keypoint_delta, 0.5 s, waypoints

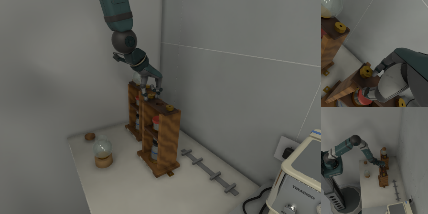R -26 246 643, 0 100 0, 80 0 60, 19, tips 15 24 125, 15 71 126, 6 43 74. Base. Camera 540, 2 41 91, 100 -4 0

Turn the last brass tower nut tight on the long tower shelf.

R514500504504500504498500498t500500500i500499500m500500500 B500500500
